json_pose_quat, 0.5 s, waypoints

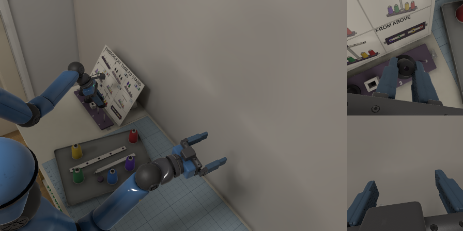R 614 -309 519, 98 -17 9, -17 -99 0, 94. L 593 387 129, 38 -27 -88, -57 -82 1, 25. Base. Camera 111 -554 1198, 52 45 -73, 77 -62 17
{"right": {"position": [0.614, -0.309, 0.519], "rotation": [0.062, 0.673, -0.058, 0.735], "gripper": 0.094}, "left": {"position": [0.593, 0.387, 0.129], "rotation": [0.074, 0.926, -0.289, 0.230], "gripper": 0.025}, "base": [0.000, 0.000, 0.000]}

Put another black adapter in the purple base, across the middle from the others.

{"left": {"position": [0.584, 0.407, 0.121], "rotation": [0.072, 0.929, -0.281, 0.230], "gripper": 0.018}}
